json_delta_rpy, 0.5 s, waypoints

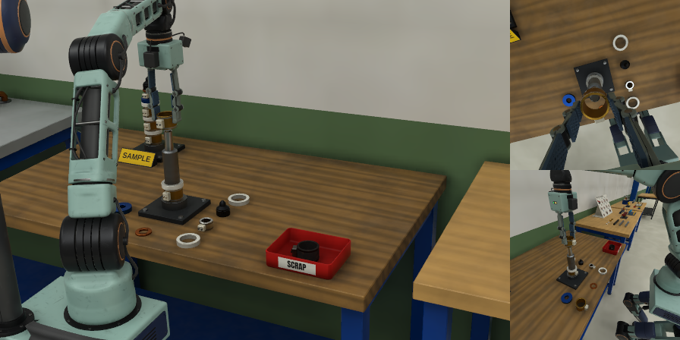R 547 161 272, 0 0 -100, -3 -100 0, 49. Base. Camera -904 -822 818, 82 42 -38, 44 -90 -4

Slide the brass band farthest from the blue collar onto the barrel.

{"arm": {"position": {"x": 1.5, "y": 0.3, "z": -101.2}, "rotation": {"roll": 0.1, "pitch": 0.0, "yaw": 0.0}, "grip": 0.31}, "base": {"forward": 0.0, "left": 0.1, "turn_left": 0.0}}
